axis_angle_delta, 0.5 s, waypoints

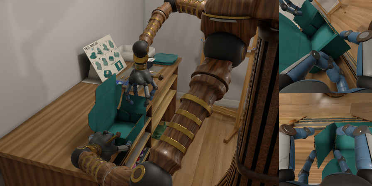R 501 -143 133, 0 -1 -100, 71 70 0, 91, tips 0 -55 178, 55 0 179, 0 55 179, -55 2 179. L 529 129 44, -3 -94 -34, -100 4 0, 154, tips 0 67 181, -28 0 107, 1 -107 176, 15 0 138. Base. Camera 41 1087 803, 32 -84 -43, -94 -35 0

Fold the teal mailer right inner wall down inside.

right position: 2.5 -10.5 -0.4; rotation: 1.00 -0.01 -0.01 12.8; gripper: 9.1; thumb: 0.0 0.0 0.0; index: 0.0 0.0 0.0; middle: 0.0 0.0 0.0; ring: 0.1 -0.1 -0.1
left position: 0.0 -0.1 0.0; rotation: 0.99 -0.02 -0.17 2.3; gripper: 14.0; thumb: 0.0 -1.2 -0.2; index: 0.2 0.0 0.7; middle: 0.0 1.8 0.4; ring: 0.7 0.0 -1.3
base: 0.0 0.0 0.0
